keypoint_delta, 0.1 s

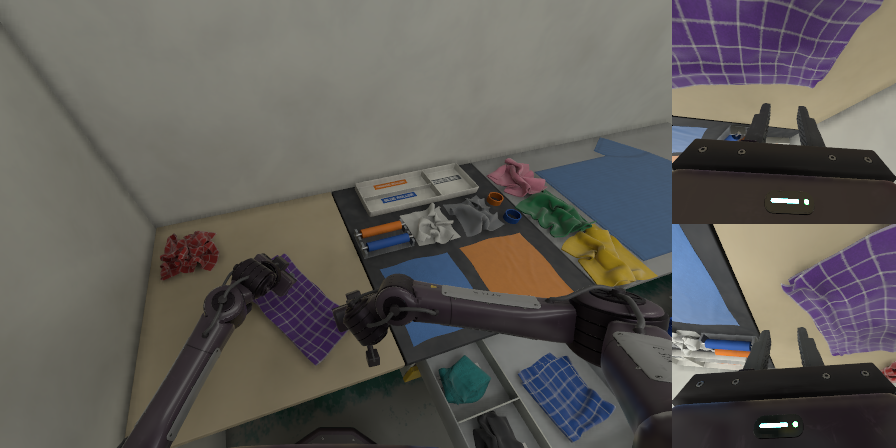R 48 676 313, -4 85 53, -94 15 -30, 34. L -144 677 415, 13 81 57, -79 -27 56, 34. Base. Head 0 49. Camera 1592, 0 75 66, 100 0 0

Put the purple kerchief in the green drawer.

R503499498488495508494500495 L505500484502495505502497505 B500500500
